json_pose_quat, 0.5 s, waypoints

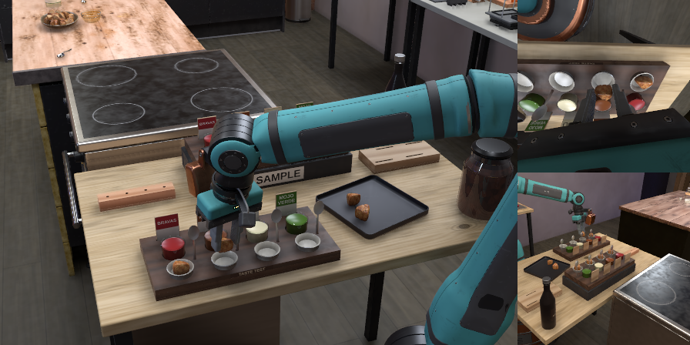R 292 310 898, 20 3 -98, -15 99 0, 31. Camera -599 651 1587, 79 -36 -50, -42 -91 0
{"arm": {"position": [0.292, 0.310, 0.898], "rotation": [0.104, -0.077, 0.992, 0.006], "gripper": 0.031}}

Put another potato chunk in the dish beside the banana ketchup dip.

{"arm": {"position": [0.291, 0.310, 0.888], "rotation": [0.104, -0.081, 0.991, 0.008], "gripper": 0.030}}
